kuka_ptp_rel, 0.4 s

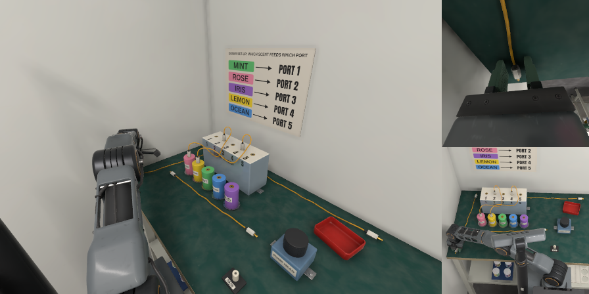R joints -72 61 46 4 68 -103, 248 612 15, -4 10 -99, -11 -99 -10, 32. Torso joints 430. Base. Camera 94 -205 530, 55 69 -47, 78 -63 -2

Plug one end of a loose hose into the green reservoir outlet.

PTP_REL {A1 0.07, A2 -0.01, A3 -0.46, A4 0.29, A5 0.73, A6 -0.09}
GRIP(0.4)
